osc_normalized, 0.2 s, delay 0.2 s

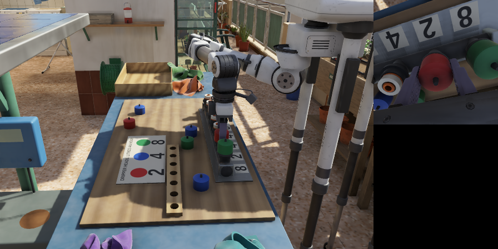R 495 233 95, 0 0 -100, -2 100 0, 45. Base. Camera 577 1124 548, 3 -91 -42, -100 -3 0

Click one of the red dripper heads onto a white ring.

[0.000, 0.000, 0.000, 0.000, 0.000, 0.000, -0.09, 0.000, 0.000, 0.000]
